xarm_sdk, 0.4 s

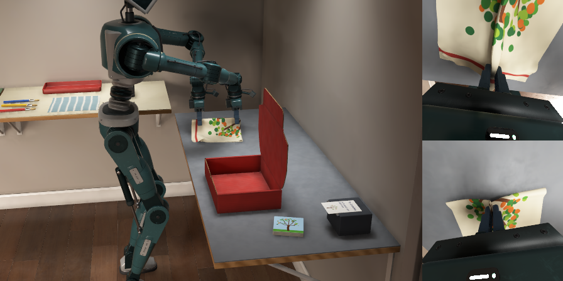R 507 47 55, 8 0 -100, -5 -100 0, 4. L 329 55 56, 3 0 -100, -6 -100 0, 11. Base. Camera 35 -2467 996, 13 92 -38, 99 -14 -1
right.set_servo_cartesian([506.6, 47.1, 55.1, -179.9, -4.4, -2.8])
right.set_gripper_position(33)
left.set_servo_cartesian([328.8, 55.4, 55.8, -180.0, -1.9, -3.6])
left.set_gripper_position(83)
base.move(0.0, 0.0, 0.0)

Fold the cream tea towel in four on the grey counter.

right.set_servo_cartesian([506.2, 47.2, 54.4, -179.9, -4.4, -2.8])
right.set_gripper_position(47)
left.set_servo_cartesian([328.6, 55.3, 55.3, -180.0, -1.9, -3.6])
left.set_gripper_position(44)
base.move(0.1, 0.2, 0.0)
